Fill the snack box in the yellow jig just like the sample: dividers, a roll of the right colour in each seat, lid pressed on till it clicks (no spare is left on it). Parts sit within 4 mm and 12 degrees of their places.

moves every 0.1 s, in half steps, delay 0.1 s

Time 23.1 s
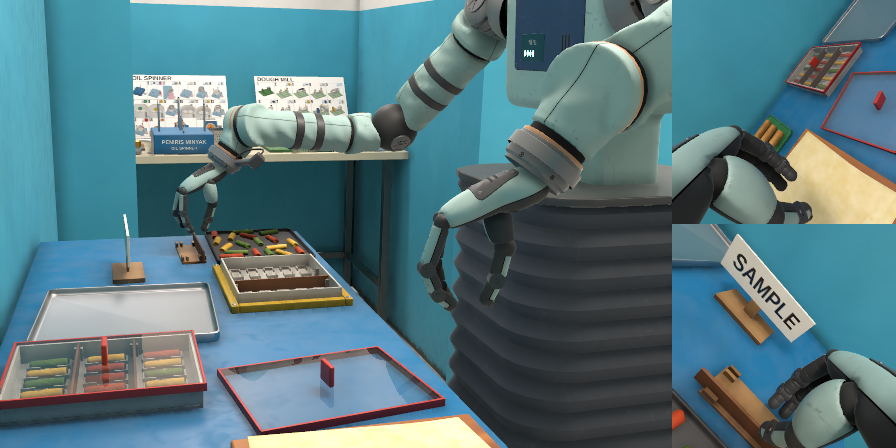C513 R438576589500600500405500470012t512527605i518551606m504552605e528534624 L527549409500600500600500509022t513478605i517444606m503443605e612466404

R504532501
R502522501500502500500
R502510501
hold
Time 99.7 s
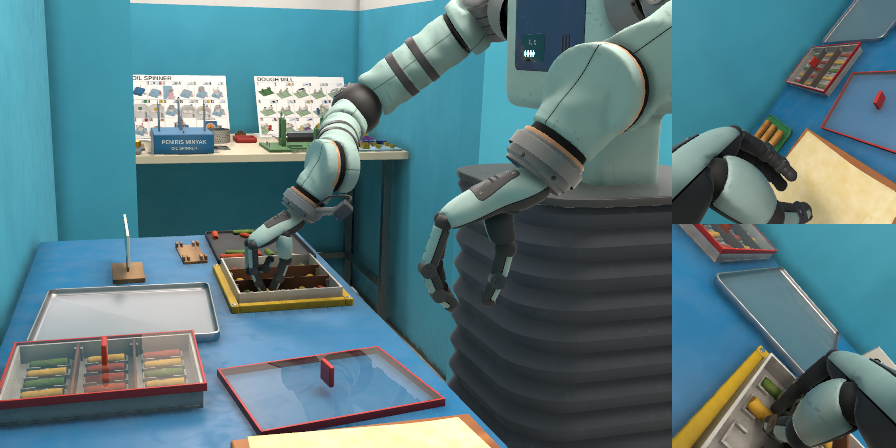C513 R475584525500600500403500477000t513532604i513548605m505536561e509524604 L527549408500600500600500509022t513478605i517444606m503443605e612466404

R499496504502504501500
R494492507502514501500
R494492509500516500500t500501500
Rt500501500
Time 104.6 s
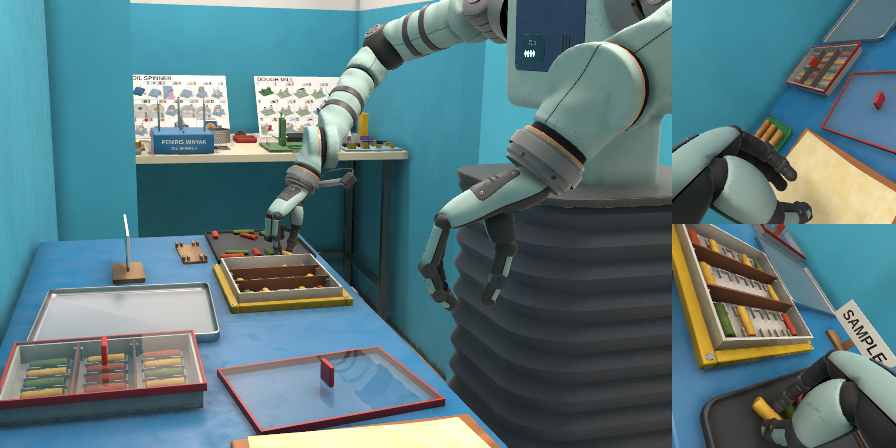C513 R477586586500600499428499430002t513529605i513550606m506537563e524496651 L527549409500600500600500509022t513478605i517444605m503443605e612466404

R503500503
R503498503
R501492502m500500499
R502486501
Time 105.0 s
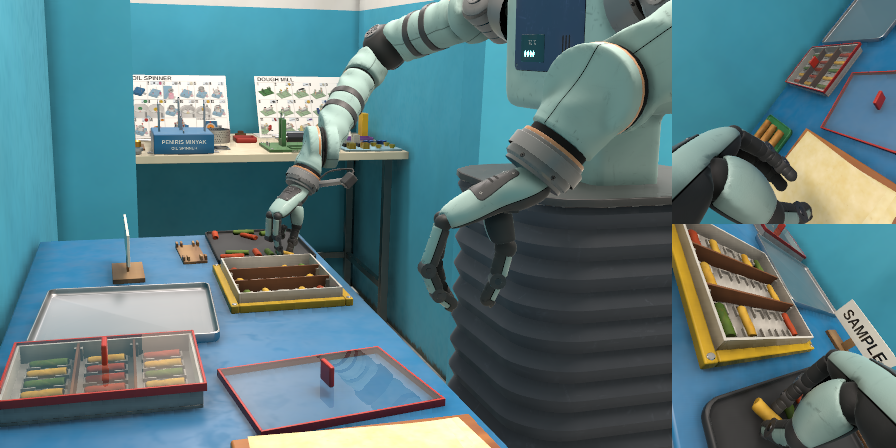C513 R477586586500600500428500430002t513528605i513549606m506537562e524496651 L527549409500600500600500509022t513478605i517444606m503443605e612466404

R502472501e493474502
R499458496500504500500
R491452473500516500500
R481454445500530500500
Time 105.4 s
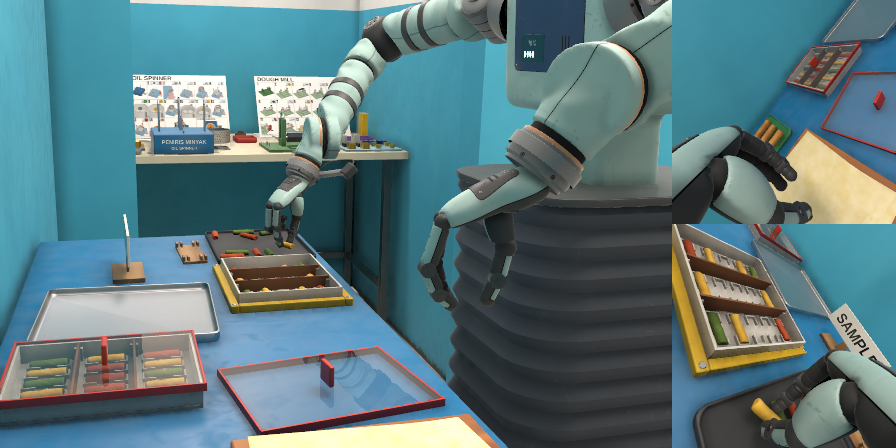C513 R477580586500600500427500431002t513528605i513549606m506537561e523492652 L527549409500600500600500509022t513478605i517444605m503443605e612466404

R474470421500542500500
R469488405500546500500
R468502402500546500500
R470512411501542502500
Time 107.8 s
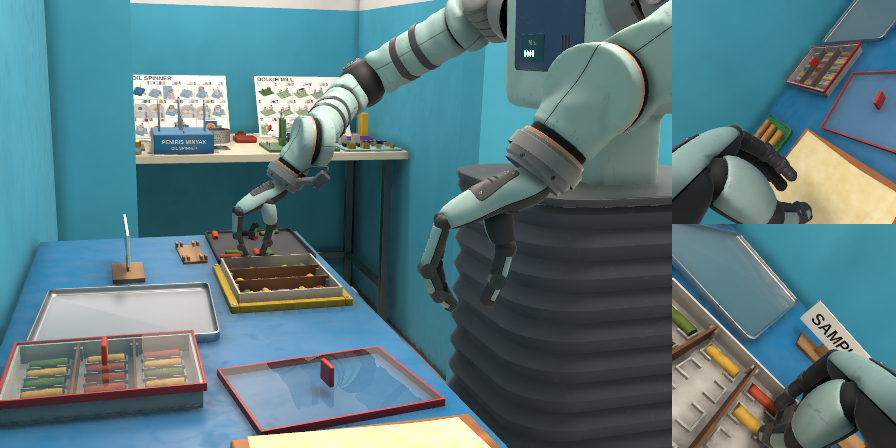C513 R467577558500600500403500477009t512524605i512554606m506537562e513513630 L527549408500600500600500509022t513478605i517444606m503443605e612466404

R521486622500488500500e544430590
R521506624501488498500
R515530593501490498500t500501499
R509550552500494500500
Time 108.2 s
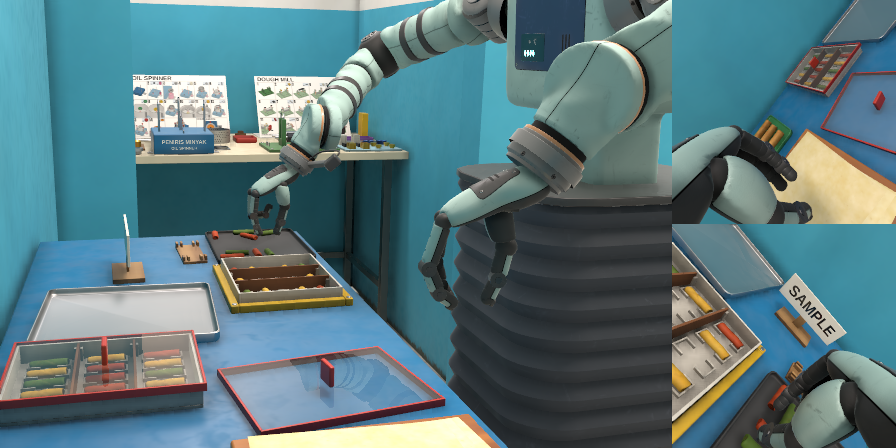C513 R471576582500600500405500469009t512524605i512554606m506537562e522500648 L527549409500600500600500509022t513478605i517444605m503443605e612466404

R504542524
R502522507
R502506501500500500500
hold
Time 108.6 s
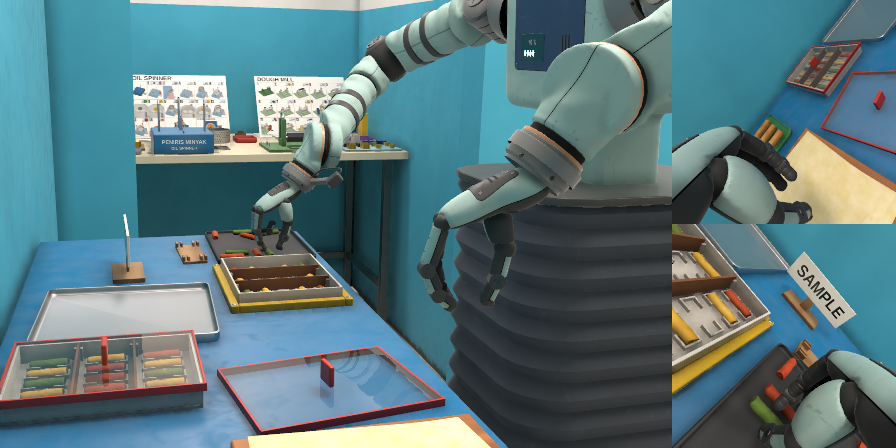C513 R471584587500600500405500468008t513525604i512554606m506537562e525502650 L527549409500600500600500509022t513478605i517444605m503443605e612466404

hold
hold
hold
R500506500
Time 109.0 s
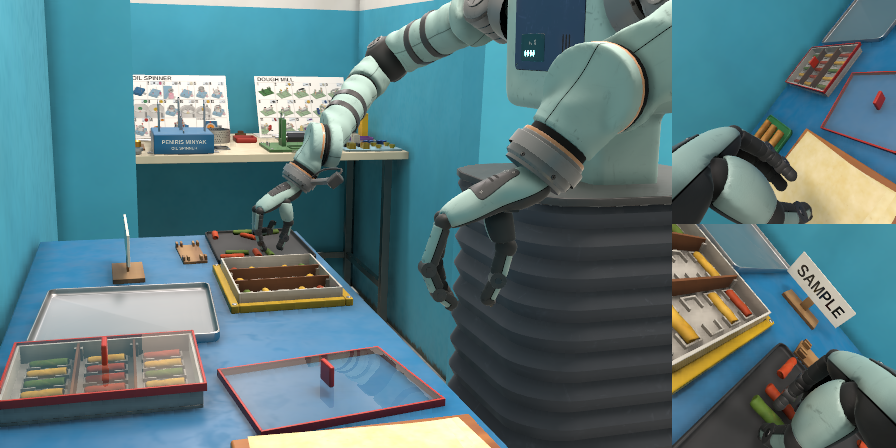C513 R471584587500600500405500468008t513525604i512554606m506537562e525502650 L527549409500600500600500509022t513478605i517444606m503443605e612466404

R500512500
hold
R502500501
Ri500500499
hold
Rt500501501i501495500
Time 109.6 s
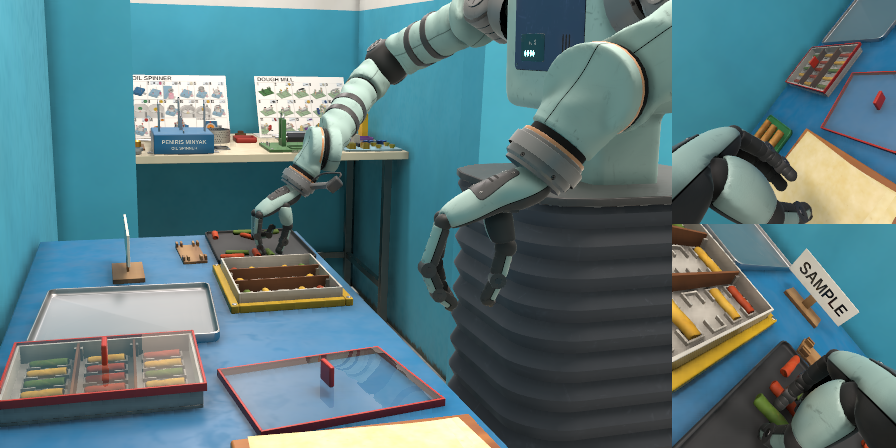C513 R471586587500600500405500468008t513525604i513554605m506537562e525503650 L527549409500600500600500509022t513478605i517444606m503443605e612466404

R498498499t500503500i500496500
R496500499t500504500i500496500
Rt500505500i501494500
Rt500504500
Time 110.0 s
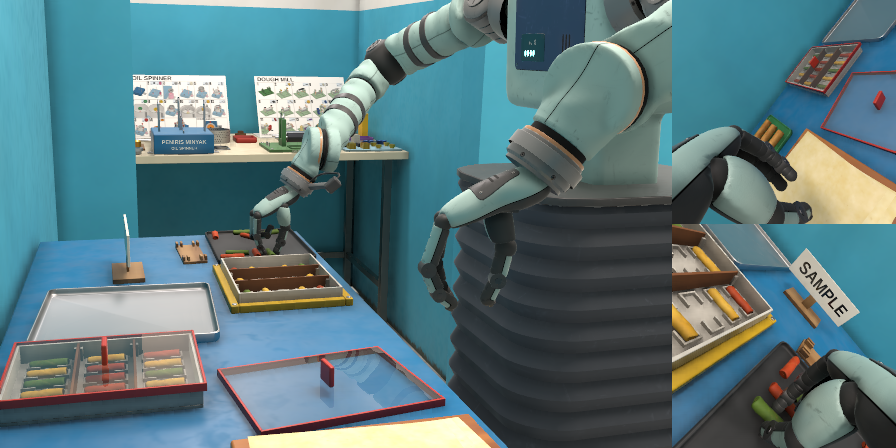C513 R470586587500600500405500468003t513527604i513550605m506537562e525504649 L527549409500600500600500509022t513478605i517444605m503443605e612466404

Rt500500499i500499500
Rt500500499i500500499m500500499
R501498502
R501496502t500502500i500498499
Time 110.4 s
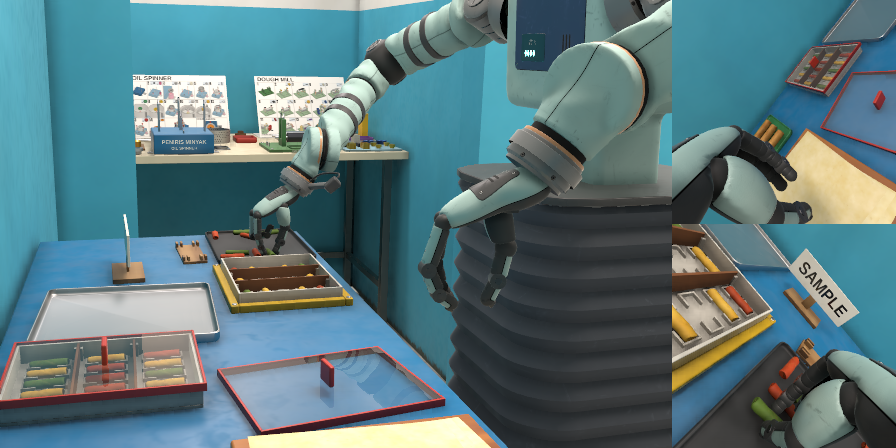C513 R470586587500600500405500468003t512527604i513549606m506537562e525504649 L527549409500600500600500509022t513478605i517444605m503443605e612466404

R502492501
R502482501
R502464501
R503448490
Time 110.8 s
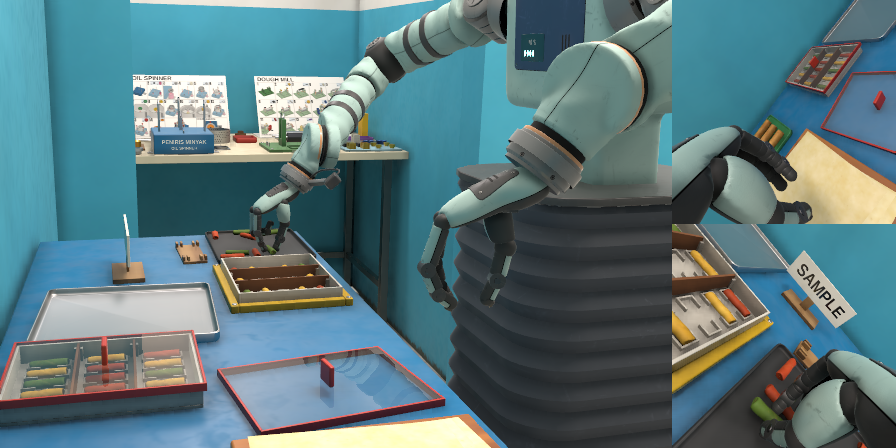C513 R470583587500600500405500468003t512528605i513549605m506537561e525503650 L527549409500600500600500509022t513478605i517444606m503443605e612466404

R511450451500502500500e478490488
R518462408500506500500e465524462
R523478382500506500500e459552437
R526492372500506500500e458566418
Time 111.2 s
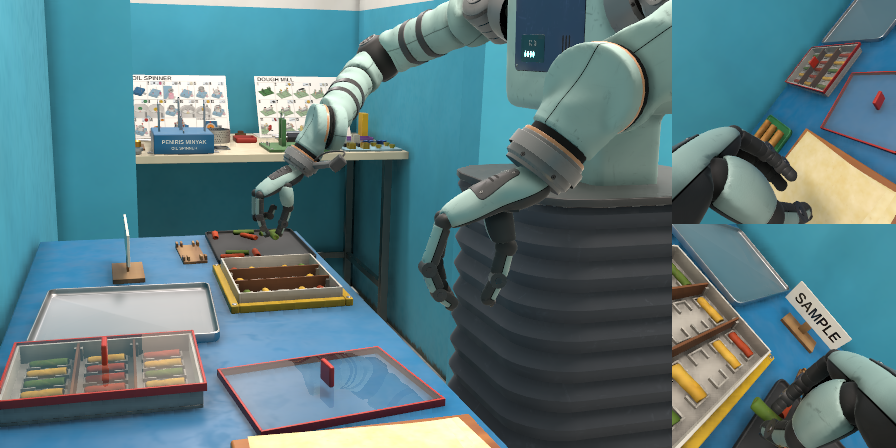C513 R473574573500600500405500470002t512528605i513549605m506537561e521502647 L527549409500600500600500509022t513478605i517444606m503443605e612466404

R527496368500506500500
R526496370500506500500
R528500373500506500500t501502500
R525508383500506500500i500499500e482548388
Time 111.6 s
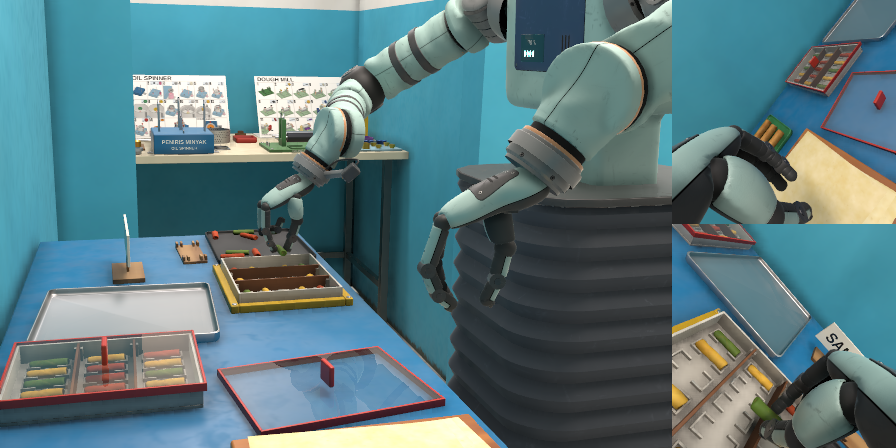C513 R478574543500600500403500475002t512528605i513549605m506537561e512517626 L527549408500600500600500509022t513478605i517444605m503443605e612466404

R519526414e494534414
R513544452t500502499e506526448
R507540483
R502528501
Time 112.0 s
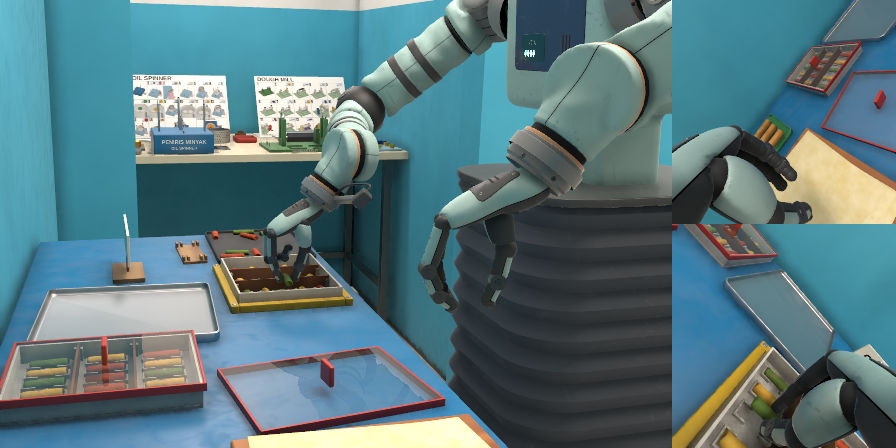C513 R482582527501600501403501477002t513528605i513549606m506537561e511525607 L527549408500600500600500509022t513478605i517444606m503443605e612466404

R501512504
hold
hold
hold
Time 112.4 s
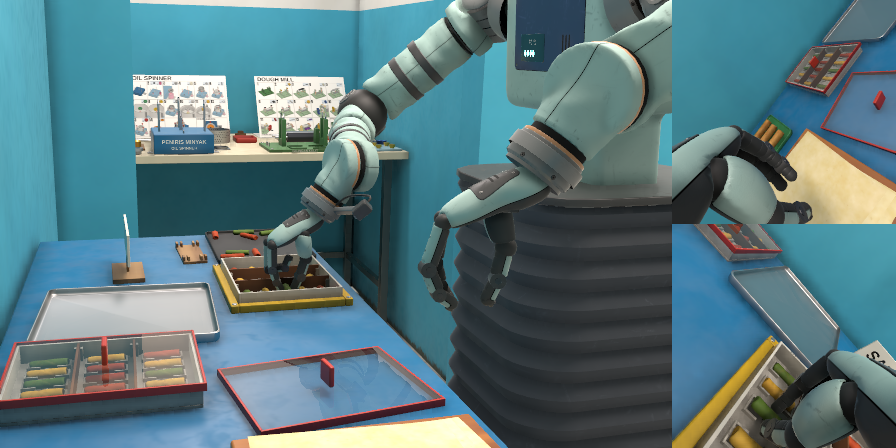C513 R482584527500600500403500477002t513528604i513549606m506537561e512527606 L527549409500600500600500509022t513478605i517444606m503443605e612466404

R499502502t500501500i500499500
R499506504t500500501i500499500
R499504504t500499500i500501500
R501502502t500498500i500502500
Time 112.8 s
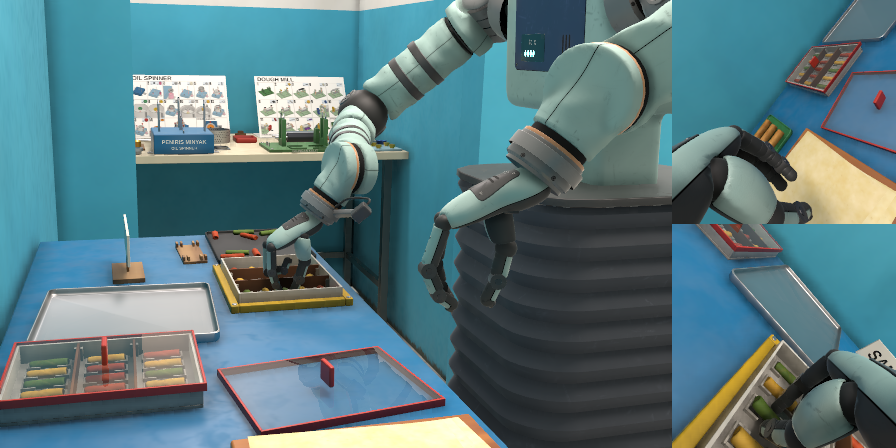C513 R481585527500600500403500477003t513528605i513549606m506537561e512527606 L527549408500600500600500509022t513478605i517444605m503443605e612466404

R501500502t500497500i500503500
R501496502t500497500i499504500
R501490502t500499500i499505500
R501484502i499503500m500500501
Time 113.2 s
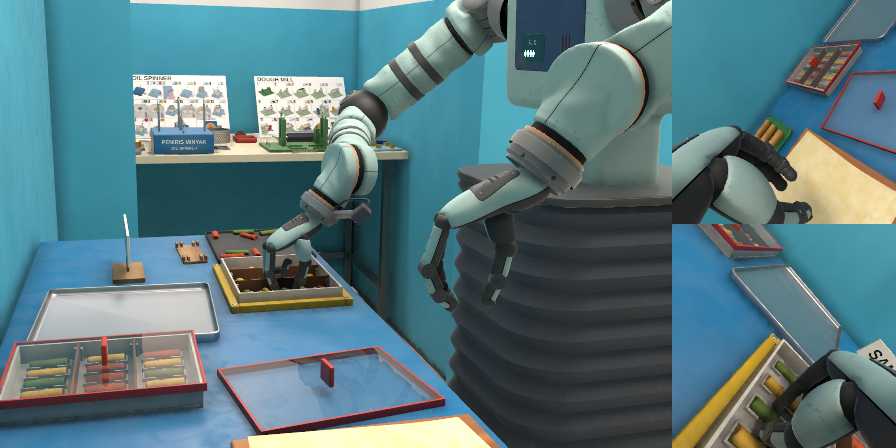C513 R481585527500600500403500477007t513525605i513553606m506537561e512527606 L527549408500600500600500509022t513478605i517444605m503443605e612466404

R501466502i500501500
R497448512t500499500
R489448551499498502500e488466553
R479458594
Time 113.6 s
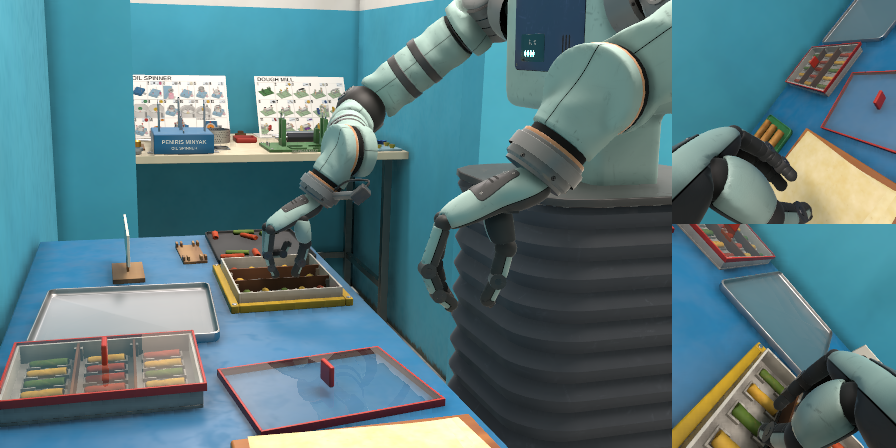C513 R481577529500600500403500476008t513525605i513555606m506537562e511525608 L527549408500600500600500509022t513478605i517444606m503443605e612466404

R473472617500498500500
R471486625
R471490623500498500500e524438595
R475492616
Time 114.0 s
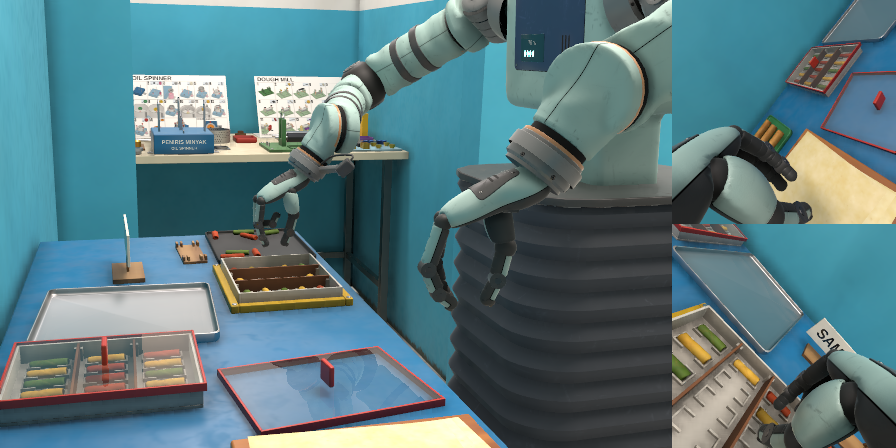C513 R475573554500600500403500475009t513524605i513555606m506537562e513515629 L527549409500600500600500509022t513478605i517444606m503443605e612466404

R480492592501498498500
R485494564
R491496533500500500500
hold
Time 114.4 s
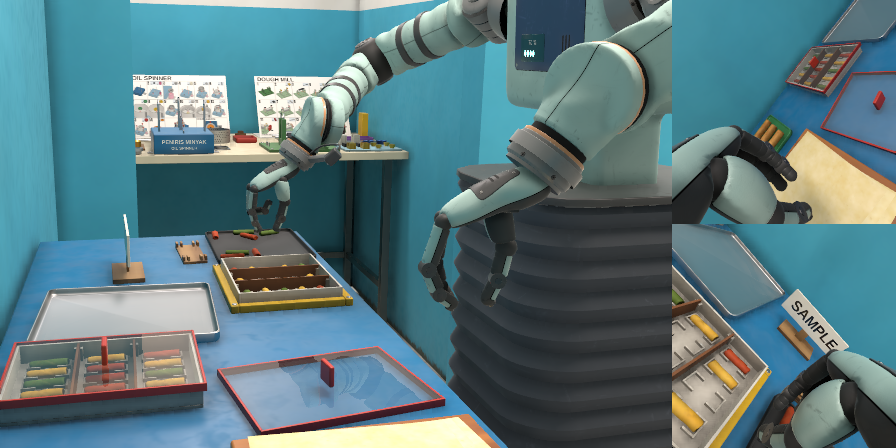C513 R470572572500600500404500474009t513524605i513555606m506537562e518503644 L527549409500600500600500509022t513478605i517444605m503443605e612466404

R501498502
hold
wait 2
Re508514500
Re526542503
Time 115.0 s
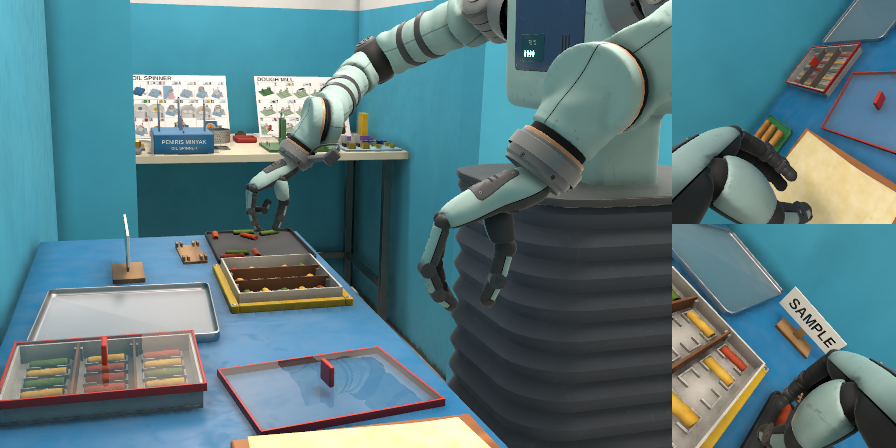C513 R470572573500600500404500474009t513524605i513555606m506537562e519503645 L527549409500600500600500509022t513478605i517444606m503443605e612466404

Re539564500
R502498501e547574494
Re552578485
Re556580478
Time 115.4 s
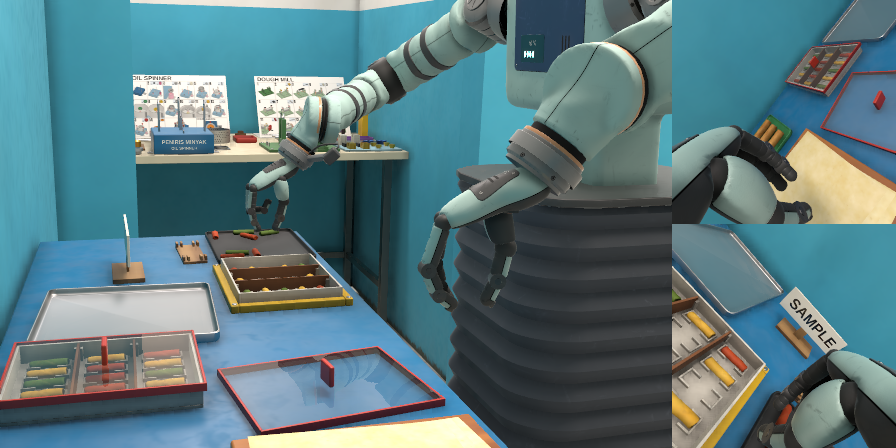C513 R470572572500600500404500474009t513524605i513555606m506537562e526515644 L527549409500600500600500509022t513478605i517444606m503443605e612466404

Re559582466
Re559582456
R501498502e555574448
Re535546464
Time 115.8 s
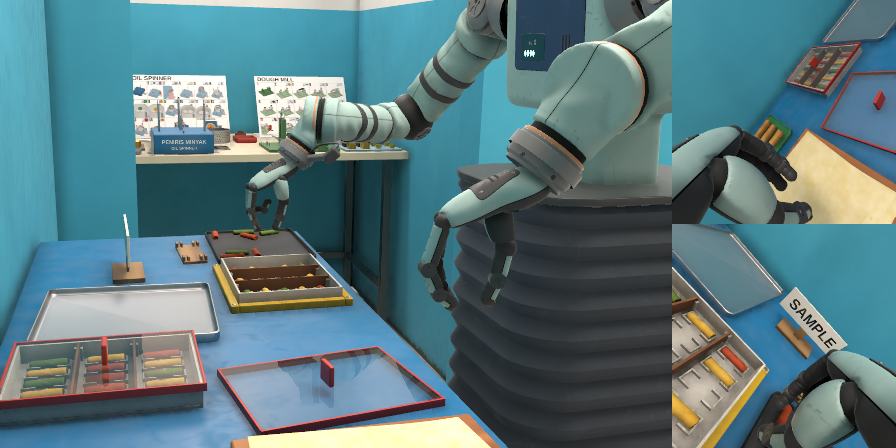C513 R470571572501600499404500473009t513524605i513555606m506537562e539532637 L527549409500600500600500509022t513478605i517444605m503443605e612466404

hold
hold
hold
R496500524501496502500
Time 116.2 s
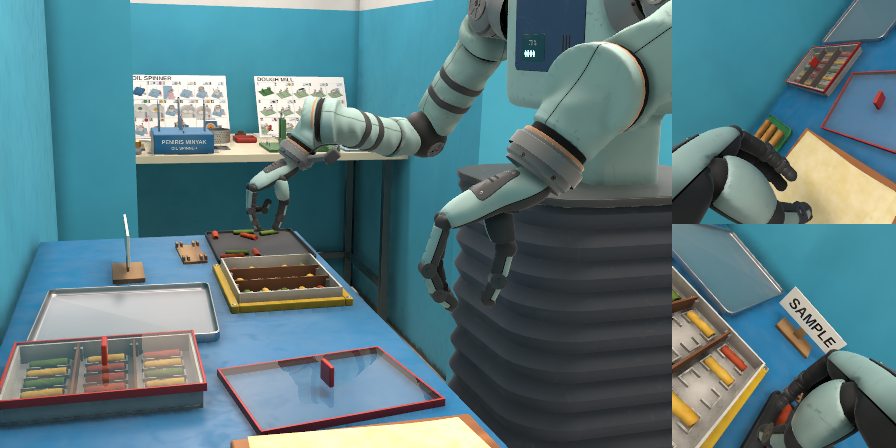C513 R470572572500600500404500474009t513524605i513555606m506537562e543538633 L527549409500600500600500509022t513478605i517444605m503443605e612466404

R489500551503490503500
R481502578507478504500
R476504597511466507500
R473504609512458507500
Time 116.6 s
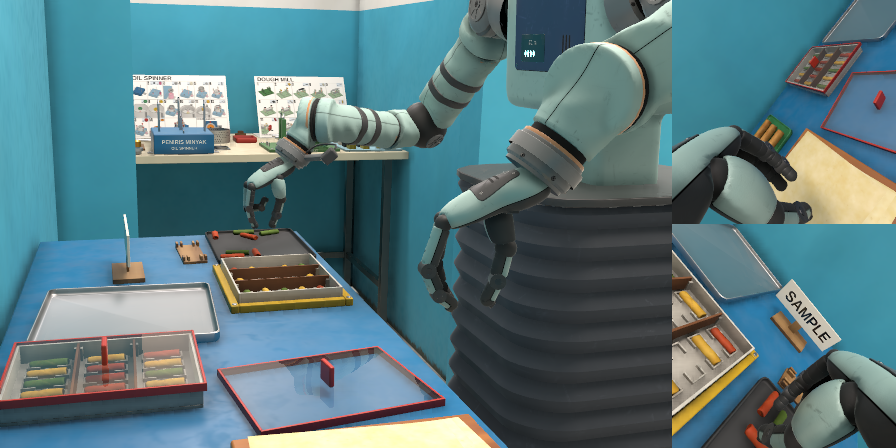C513 R468572582498600503406499465009t513524605i513555606m506537562e544532641 L527549408500600500600500509022t513478605i517444605m503443605e612466404

R472506613512456507500
R470510612514456510500e498432547
R472518604514458510500e495450528
R482534574509470506500e494484507
